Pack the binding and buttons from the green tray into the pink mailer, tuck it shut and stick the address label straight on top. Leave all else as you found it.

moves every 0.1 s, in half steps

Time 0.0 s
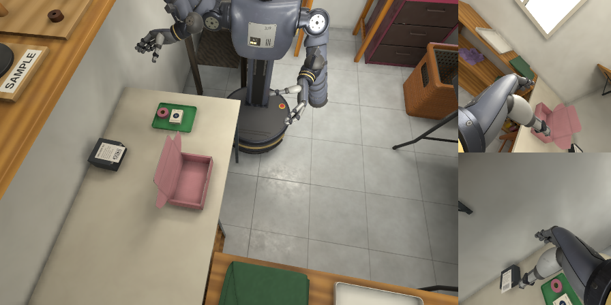C564 R413672439439541432430513571096t515488623i521606624m504606625r487607622l472604602e418625512 L540679378409516462460489591096t515512623i521394624m504394625r487393622l472396602e600744436

hold
hold
R500506500500500496500
R500514500499500490500
R500524500498500484500e493508509
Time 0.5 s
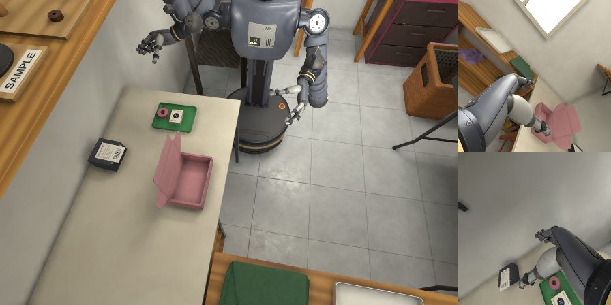C564 R413674439441544432431516571096t515488623i521606624m504606625r487607622l472604602e417626512 L540679378409516462460489591096t515512623i521394624m504394625r487393622l472396602e600744436

R502534498496498477500e492508513
R506542499495498473500e486514515
R510550499496498465500e482522516
R517556496495498459500e480526520
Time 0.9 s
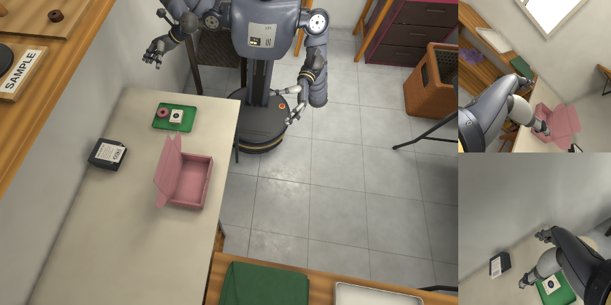C564 R415684438453554430436534569096t515488623i521606624m504606625r487607622l472604602e414629515 L540679378409516462461489591096t515512623i521394624m504394625r487393622l472396602e600744436

R525560493491500453500e478530520
R533562492488500446500e475536521
R546562489487500440500e473540523
R558558484483500434500e473544523
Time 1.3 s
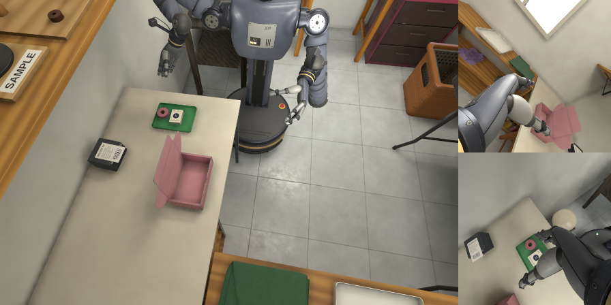C564 R425698436478562424458564564096t515488623i521606624m504606625r487607622l472604602e409636519 L540679378409516462461489591096t515512623i521394624m504394625r487393622l472396602e600744436

R571550480482502430500e471550521
R581538475480506423500e470556519
R588522470477508419500e472562517
R593504464475510415500e472566513
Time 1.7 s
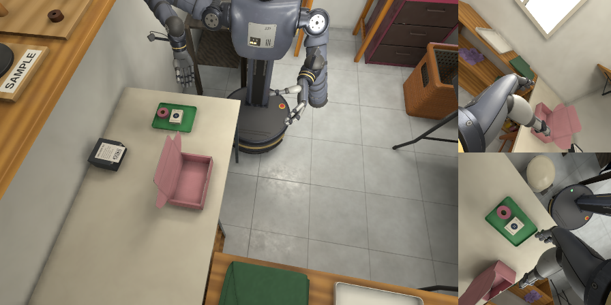C564 R442705430505554416500584554096t515488623i521606624m504606625r487607622l472604602e403648523 L540679378409516462461489591096t515512623i521394624m504394625r487393622l472396602e600744436

R593484460474512411500e473570509
R588464455474514407500e475574503
R578446452476518405500e476580495
R562432449479522403500e479580490
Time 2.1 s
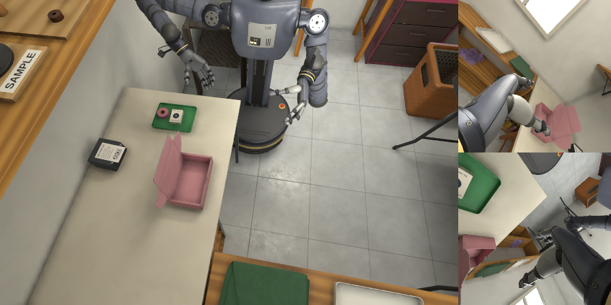C564 R463695419523523405569565532096t515488623i521606624m504606625r487607622l472604602e398663524 L540679378409516462460489591096t515512623i521394624m504394625r487393622l472396602e600744436

R544422447483524401500e482580484
R524420446487526402500
R506422446491528402500
R488432444497530403500
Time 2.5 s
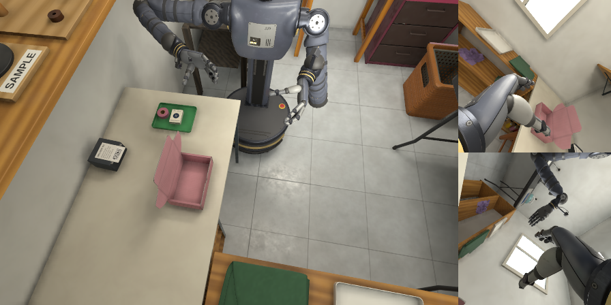C564 R466677407510502401600500510096t515488623i521606624m504606625r487607622l472604602e395679519 L540679378409516462460489591096t515512623i521394624m504394625r487393622l472396602e600744436

R474450443503530406500
R466468442508532408500
R464488444516532413500
R466510446523530418500
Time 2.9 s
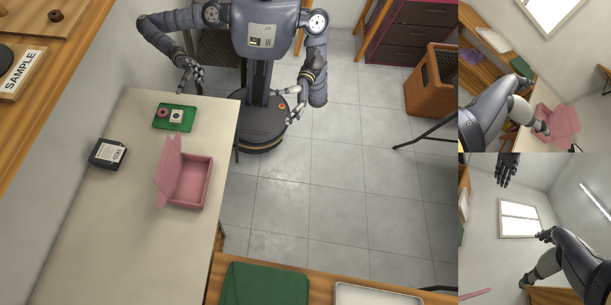C564 R458672395489512401576437484096t515488623i521606624m504606625r487607622l472604602e395693509 L539679378409516462460489591096t515512623i521394624m504394625r487393622l472396602e600744436

R472530449527528424500
R479546451530526431500
R489556458535526438500e517538440
R498562468538524444500e517524441
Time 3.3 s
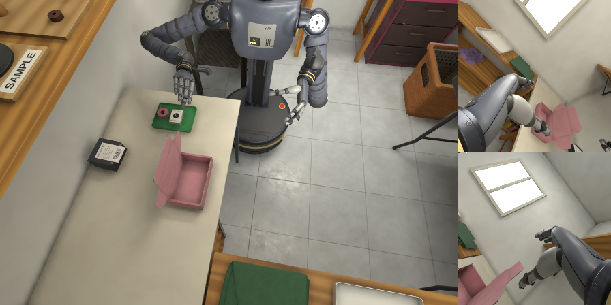C564 R454684385485544411531417454096t515488623i521606624m504606625r487607622l472604602e398704496 L539679378409516462460489591096t515512623i521394624m504394625r487393622l472396602e600744436

R509566475538522450500e519522442
R516568484539522456500e521520442
R521564492540520464500e523512442
R526560499540518470500e522508444
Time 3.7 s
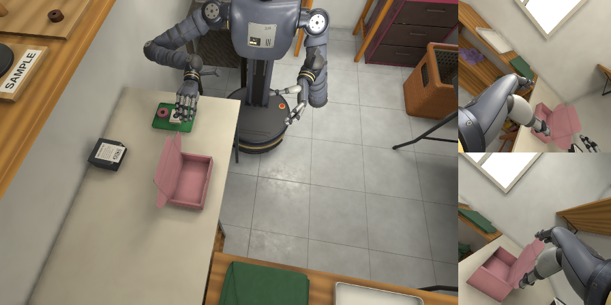C564 R457698382490569428500428431096t515488623i521606624m504606625r487607622l472604602e403708483 L539679378409516462460489591096t515512623i521394624m504394625r487393622l472396602e600744436

R528556505537516476500e522504450
R529550511534514482500e521502454
R528544515534512486500e519500458
R526538519531512489500e516496462
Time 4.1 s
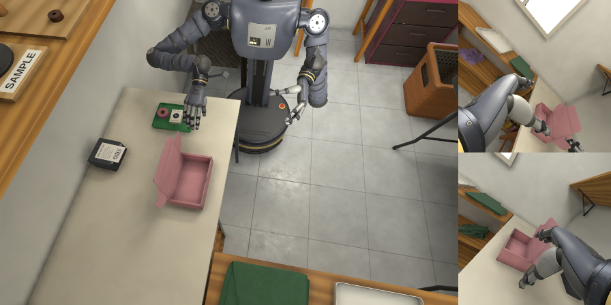C564 R465712386495588453480453414096t515488623i521606624m504606625r487607622l472604602e407709473 L540679378409516462460489591096t515512623i521394624m504394625r487393622l472396602e600744436

R522532519527510493500e518496466
R520526518523508495500e515496472
R516520518521506496500e515496475
R512514515516506498500e512496479
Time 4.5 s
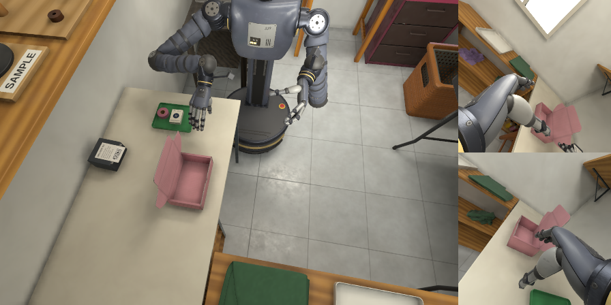C564 R468717390496594467474468409096t515488623i521606624m504606625r487607622l472604602e411708467 L540679378409516462460489591096t515512623i521394624m504394625r487393622l472396602e600744436

R511512513512504499500e512498483
R507508509508502501500e507496489
R504504504506502501500
R502500502
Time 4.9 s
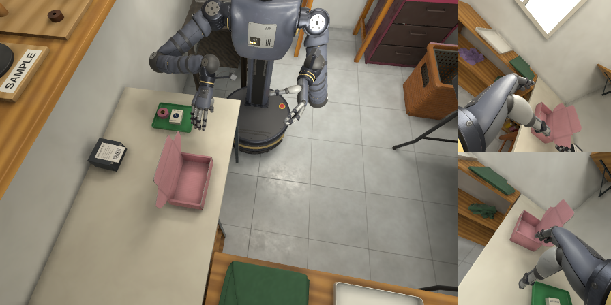C564 R470719393496597475471474408096t515488623i521606624m504606625r487607622l472604602e412707464 L540679378409516462460489591096t515512623i521394624m504394625r487393622l472396602e600744436

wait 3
Rr500499500
Ri501500500m501500500r500482501l500495503
Ri502500500r501452490l503467506
Ri502500500m502500500r502437461l507440489
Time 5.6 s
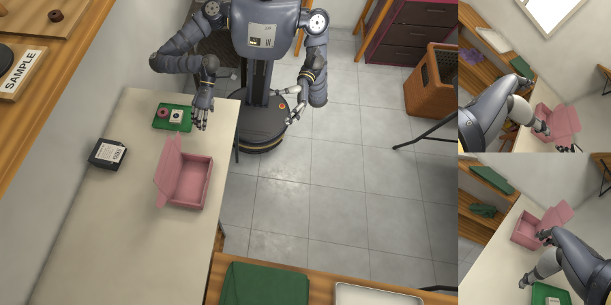C564 R470719393496597475471475408096t515488623i522605624m505606625r488585622l473595607e412707464 L540679378409516462460489591096t515512623i521394624m504394625r487393622l472396602e600744436

Rr502455449l507442460
Rl502469454
Rr501498480l501494469
Rl501501491
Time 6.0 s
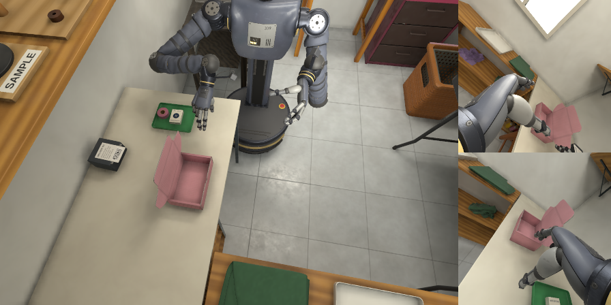C564 R470719393496597475471475408096t515488623i523606624m506606625r490540572l478538566e412707464 L540679378409516462460489591096t515512623i521394624m504394625r487393622l472396602e600744436

Rr500500498l501500498
R500496500r500500498l501500498 L500494500
R500486500e498484502 L500484500e500484500
R500472500r500500498e498470502 L500472500e502472502
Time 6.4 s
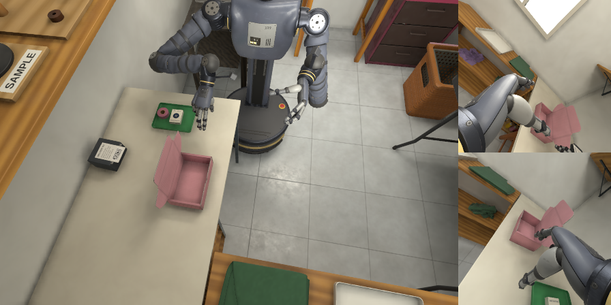C564 R470718393496597475471475408096t515488623i523606624m506606625r490540567l479538561e412706464 L540678378409516462460489591096t515512623i521394624m504394625r487393622l472396602e600742436

R500462502e500462502 L500464502e502464502
R500454502e500460500 L502456502e498458496
R500450500e500456496 L500448500e497452492
R502452500e500456498 L500450500e497452494
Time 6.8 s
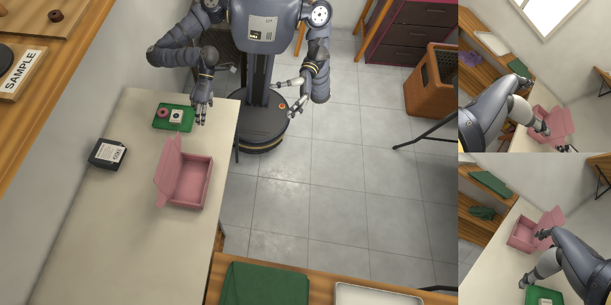C564 R470708393496597475471475408096t515488623i523606624m506606625r490540566l479539560e412697464 L540667378409516462460489591096t515512623i521394624m504394625r487393622l472396602e600733435

R500456500e500458500 L500458500e500458500
R500458500e500460502 L500460500e500460502
R500458500e500458502 L500460500e500460502
R500458500e500458500 L500460500e500460502
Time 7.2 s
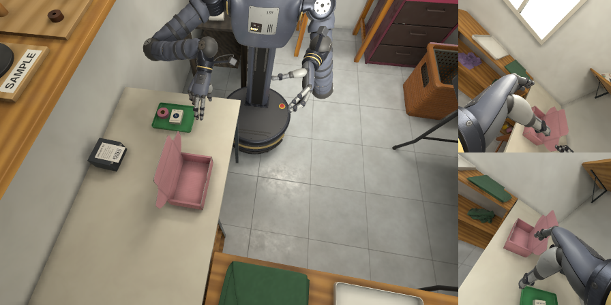C564 R470698393496597475471474408096t515488623i523606624m506606625r490540566l479539560e412687463 L539658378409516462461489591096t515512623i521394624m504394625r487393622l472396602e599723435

R500458500e500458500 L500458500e500460500
R500458500e500458500 L500458500e500458500
R500460500e500458502 L500458502e502458500
R500458500e500458500 L500458502e502458500
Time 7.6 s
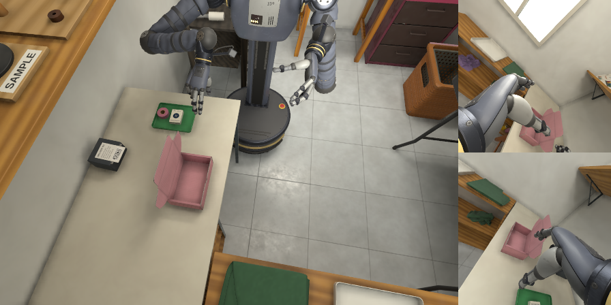C564 R470689393496597475471475408096t515488623i523606624m506606625r490540566l479539560e412678464 L539649378409516462461489591096t515512623i521394624m504394625r487393622l472396602e600714435

R500458500e500460502 L502460500e500460500
R500460500e500460500 L502460500e500460500
R502462500e500460502 L500462500e500462500
R500462500e500462502 L500462500e500462502
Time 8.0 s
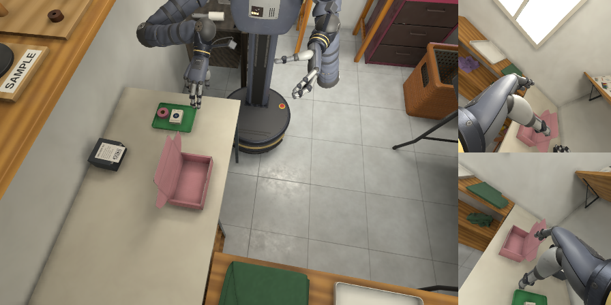C564 R470680393496597475471475408096t515488623i523606624m506606625r490540566l479539560e412669463 L540640378409516462460489591096t515512623i521394624m504394625r487393622l472396602e600705435

R500462500e500462502 L500462500e500462502
R500466502e500462504 L500466500e501464506
R500476502e497470506 L500476500e503472510
R500488500e500484504 L500488500e503486506
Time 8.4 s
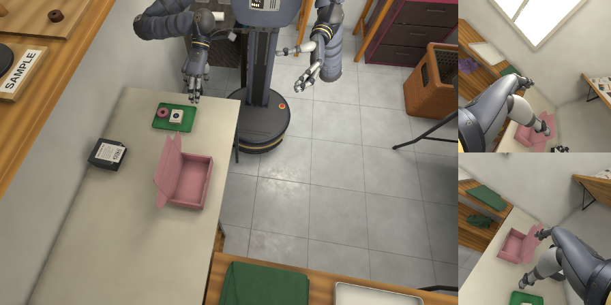C564 R470673393496597475471474408096t515488623i523606624m506606625r490540566l479539560e412661464 L540633378409516462460489591096t515512623i521394624m504394625r487393622l472396602e600697436

hold
hold
L500498500
hold
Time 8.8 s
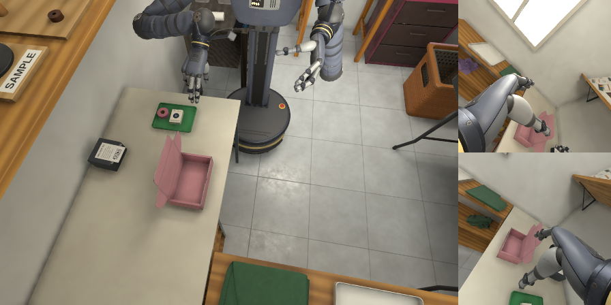C564 R470672393496597475471475408096t515488623i523606624m506606625r490540566l479539560e412661464 L540632378409516462460489591096t515512623i521394624m504394625r487393622l472396602e600697436

hold
L502504502498502496500
L504514502495504489500
L506530503491508477500
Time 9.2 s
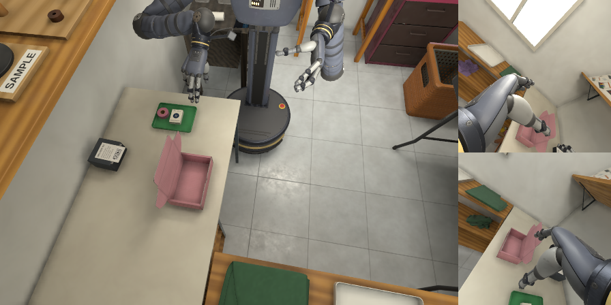C564 R470672393496597475471474408096t515488623i523606624m506606625r490540566l479539560e412661464 L540633378409518463461491592096t515512623i521394624m504394625r487393622l472396602e602697437

L507546507484512464500
L509554509481514456500
L509556509479516453500
L507558509479518451500
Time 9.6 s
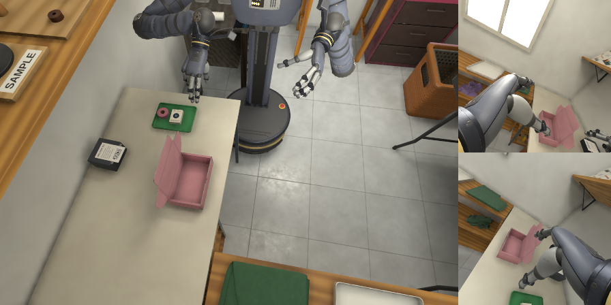C564 R470672393496597475472475408096t515488623i523606624m506606625r490540566l479539560e412661464 L541644380414539468470512595096t515512623i521394624m504394625r487393622l472396602e615697443

L507558509479518451500
L507558507479516451500
L505560509479516451500
L505560509479516451500
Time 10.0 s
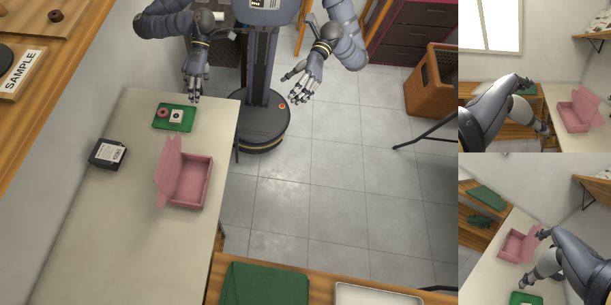C564 R470672393496597475471475408096t515488623i523606624m506606625r490540566l479539560e412661464 L544660382432567470495537593096t515512623i521394624m504394625r487393622l472396602e628693447

L505560511479516451500
L505562511479516451500
L505564511479516451500
L505564511479518451500
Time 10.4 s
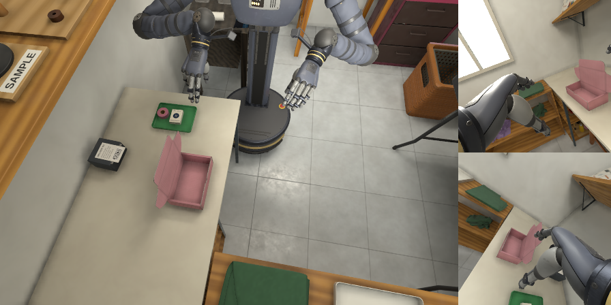C564 R470672393496597475471475408096t515488623i523606624m506606625r490540566l479539560e412661464 L546673384453581465519548586096t515512623i521394624m504394625r487393622l472396602e636690450

L505562513479518451500
L505560513479516453500e520484504
L507558513481514456500
L505546511484512462500
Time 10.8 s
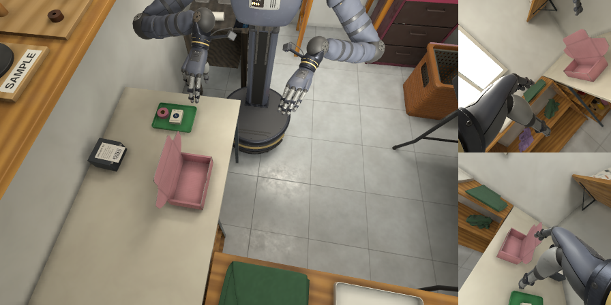C564 R470672393496597475471475408096t515488623i523606624m506606625r490540566l479539560e412661464 L548687386479587456547548574096t515512623i521394624m504394625r487393622l472396602e640687452

L503530508489508475500
L502516504495504487500
L500506502498502496500
hold
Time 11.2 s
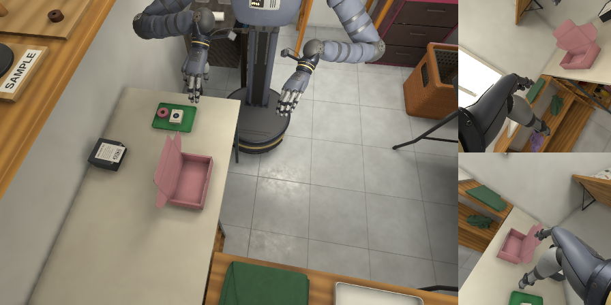C564 R470672393496597475471474408096t515488623i523606624m506606625r490540566l479539560e412661464 L549693387492587451559544568096t515512623i521394624m504394625r487393622l472396602e640687452

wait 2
Lr500503501
Li501500500m501500500r500525500l501510505
Li502500500m502500500r501555484l504540505
Lr502559458l507562484
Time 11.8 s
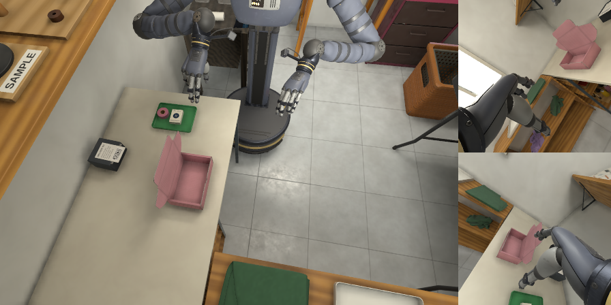C564 R470672393496597475471475408096t515488623i523606624m506606625r490540566l479539560e412661464 L549693387491587451559544568096t515512623i522395624m505394625r488435615l474422610e640687452

Li502500500r502539446l506552457
Ll503525456
Lr501502484l500503472
Lr501500496l500500493
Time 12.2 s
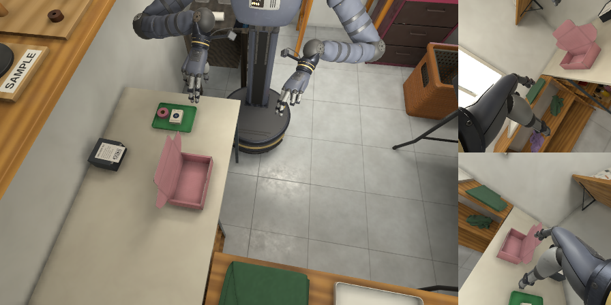C564 R470672393496597475471475408096t515488623i523606624m506606625r490540566l479539560e412661464 L549693387491587451559544568096t515512623i524395624m506394625r490460568l478461564e640687452

Ll501500498
Ll501500498 B500500505
Ll501500498 B500500513
B500500522
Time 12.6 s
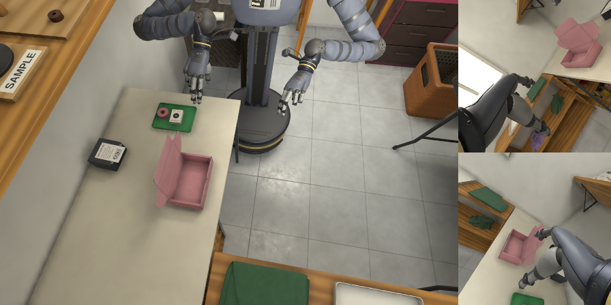C564 R472672392496597475473474407096t515488623i523606624m506606625r490540566l479539560e413661462 L551693387492587450558544569096t515512623i524395624m506394625r491460567l479461561e642687454

R504500500 L504500498l500500499 B500500529
B500500537
B500500544
R502500500 L502500502 B500500551
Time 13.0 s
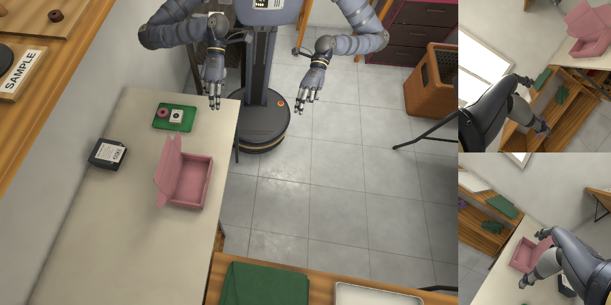C564 R489672385499597474485475404096t515488623i523606624m506606625r490540566l479539560e420661449 L568693390499587450548544575096t515512623i524395624m506394625r491460567l479461560e648686466

B500500557
B500500563
R502498500 B500500568
B500500572
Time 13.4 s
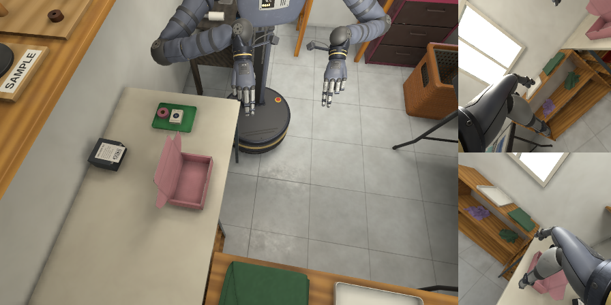C564 R512672379504597475502475403096t515488623i523606624m506606625r490540566l479539560e435661428 L589693398507587450535544583096t515512623i524395624m506394625r491460567l479461560e656686489

R502500500 B500500575
B500500578
B500500580
L502500502 B500500581
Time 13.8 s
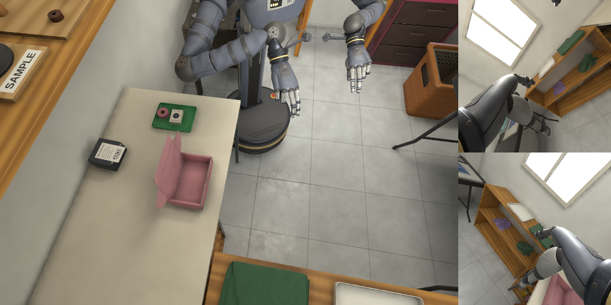C564 R550672378510597477527475407096t515488623i523606624m506606625r490540566l479539560e459661407 L619693417520587454511544589096t515512623i524395624m506394625r491460567l479461560e659686518

B500500582
B500500581
B500500580
B500500577
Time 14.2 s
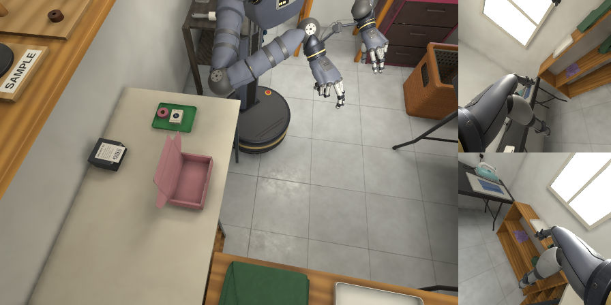C564 R585672386516597480550475417096t515488623i523606624m506606625r490540566l479539560e489661392 L641693441531587461489544589096t515512623i524395624m506394625r491460567l479461560e655686549

B500500574
B500500569
B500500565
L498500498 B500500560
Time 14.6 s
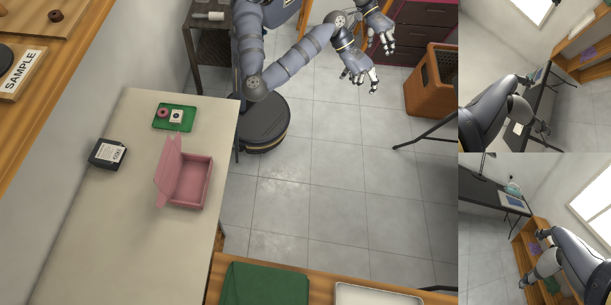C564 R611672399520597483566475429096t515488623i523606624m506606625r490540566l479539560e517661385 L655693465538587468471544585096t515512623i524395624m506394625r491460567l479461560e646686574

B500500554
B500500547
R498498498 B500500539
B500500532
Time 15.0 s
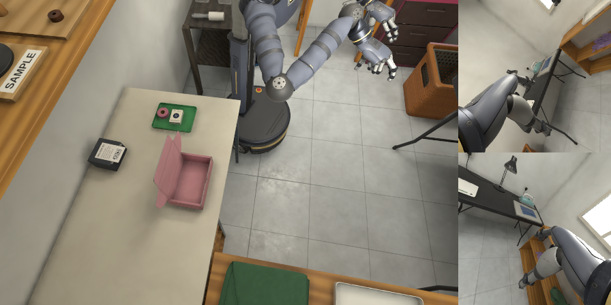C564 R626672410522597486575475439096t515488623i523606624m506606625r490540566l479539560e537661383 L661693481542587473459544580096t515512623i524395624m506394625r491460567l479461560e636686590

L498498498 B500500524
B500500517
R496500498 B500500508
L500500498 B501500500
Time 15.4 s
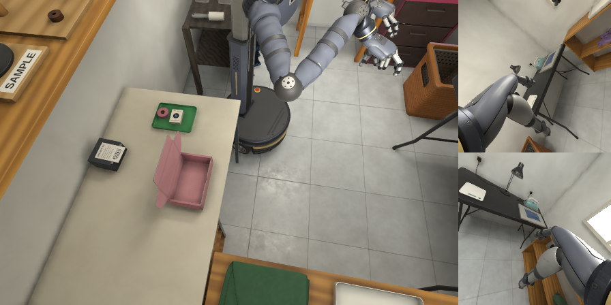C564 R631672414522597487577474442096t515488623i523606624m506606625r490540566l479539560e544661384 L662693487544587475456544578096t515512623i524395624m506394625r491460567l479461560e632686595

B505500493
B511500487
B517500481
B522500475
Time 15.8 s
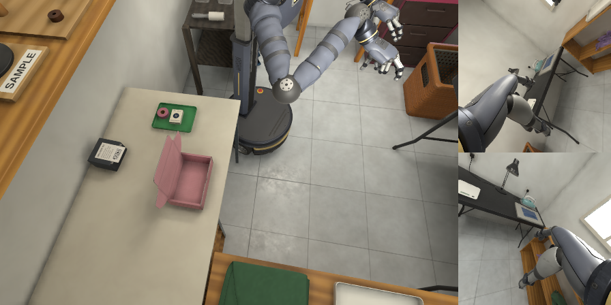C564 R631672408522597486575474439096t515488623i523606624m506606625r490540566l479539560e543661381 L666693478543586473459545580096t515512623i524395624m506394625r491460567l479461560e638687589

R502504496 L502502496 B527499470
B531499464
B536499460
B541498455
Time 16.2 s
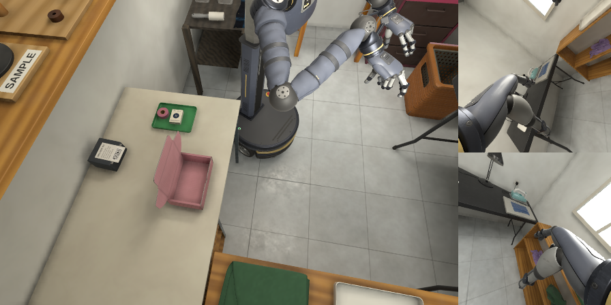C564 R630672389520597484567474431096t515488623i523606624m506606625r490540566l479539560e540661374 L673693456539586469469545584096t515512623i524395624m506394625r491460567l479461560e657687571

B546498449
R500502496 L500502496 B550497445
B553497441
B556497437
